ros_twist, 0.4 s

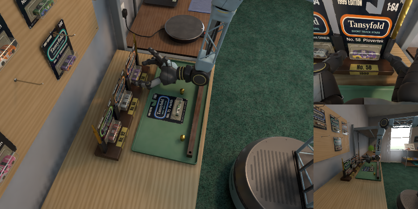R 880 -189 857, 96 -11 -25, -11 -99 2, 102, tips 0 -64 176, 30 125 156, 0 61 178, -30 125 156. Base. Camera 681 560 1700, 10 -56 -82, -99 -15 -2

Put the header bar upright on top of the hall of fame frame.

twist: {linear: {x: -0.112, y: 0.029, z: 0.028}, angular: {x: 0.51, y: 0.72, z: -0.20}}
gripper: {position: 0.074}
thumb: {thumb_x: 0.000, thumb_y: 0.018, thumb_z: 0.001}
index: {index_x: 0.000, index_y: 0.000, index_z: 0.000}
middle: {middle_x: 0.000, middle_y: -0.035, middle_z: 0.001}
ring: {ring_x: 0.000, ring_y: 0.000, ring_z: 0.000}
cmd_vel: {linear: {x: 0.000, y: 0.000}, angular: {z: 0.000}}
